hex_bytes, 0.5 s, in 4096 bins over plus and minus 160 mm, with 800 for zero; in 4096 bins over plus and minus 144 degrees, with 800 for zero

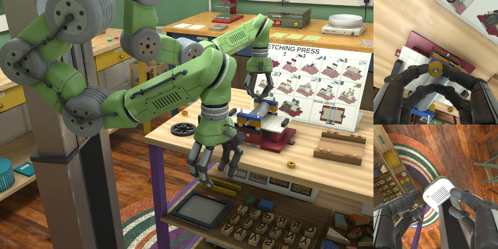R 47 519 809, 0 100 0, -81 0 -59, 48, tips 18 -32 146, 18 32 147, -18 32 146, -18 -32 147. L 248 579 1430, -1 99 -12, 100 0 -6, 18, tips 18 16 147, 18 -17 146, -18 -5 143, -18 5 143. Base. Camera 715, -2 43 90, 100 4 0

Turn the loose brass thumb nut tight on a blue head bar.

8008008008008008009E680080080080080080080080080080080080086F73A7F086B801B67F9A800800800800800800800800800800800800800800800
